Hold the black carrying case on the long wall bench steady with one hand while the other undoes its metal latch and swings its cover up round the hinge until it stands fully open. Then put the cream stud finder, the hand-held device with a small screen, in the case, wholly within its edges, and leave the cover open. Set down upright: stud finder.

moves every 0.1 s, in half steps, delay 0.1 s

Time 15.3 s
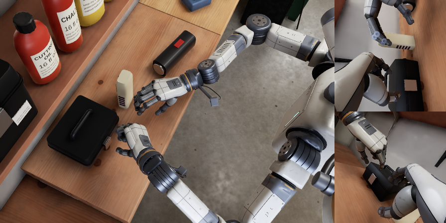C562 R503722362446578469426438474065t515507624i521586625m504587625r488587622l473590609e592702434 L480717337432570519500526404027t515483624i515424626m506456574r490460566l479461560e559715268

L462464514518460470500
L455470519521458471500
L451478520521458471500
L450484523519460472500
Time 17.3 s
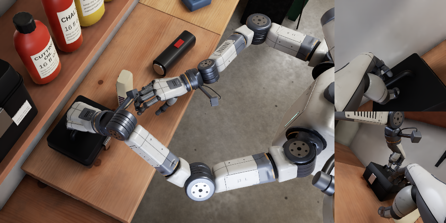C562 R503722362446578469426439473065t515507624i521586625m504587625r488587622l473590609e592701434 L452718350475596512586527458016t515476624i515434625m506457574r490460566l479461560e536709304

Lt500496500i501506500
Lt500496500
Lt500496500i501505500
Lt500496500i500501500
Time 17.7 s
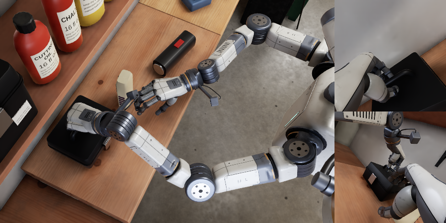C562 R503722362446578469426439473065t515507624i521586625m504587625r488587622l473590609e592701434 L452718350475596512586528458009t515471624i516439626m506456574r490460566l479461560e536709304

Lt500496500
L506496499t500496500
L512492498t500496500
L525492493t500496500
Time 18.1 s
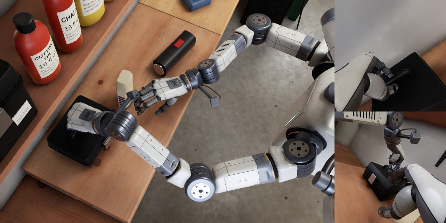C562 R503722362446578469426439474065t515507624i521586625m504587625r488587622l473590609e592701434 L452718350475596512586527457004t515467624i516438626m506456574r490460566l479461560e536709304

L539496490t500496500
L549498488t500496500
L552500487t499496500
L551502488t499500500i500504499
